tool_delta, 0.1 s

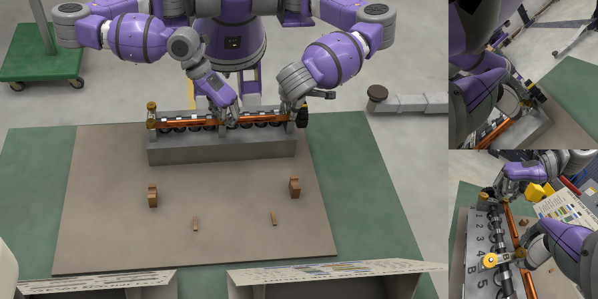R 4 844 840, 0 100 0, 82 0 -57, 30, tips 14 24 125, 23 69 126, 6 69 125, -10 41 63. L 192 843 858, 1 100 0, -10 0 -100, 15, tips 15 -29 124, 24 -58 125, 4 -61 125, -11 -43 56. Base. Camera 1001, 1 76 65, 100 -1 0

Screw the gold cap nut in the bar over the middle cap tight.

R498499501500500461499t501501500i500500500m500500500r500498503 L495499500500499500485t498469487i498513495m501517492r500500500
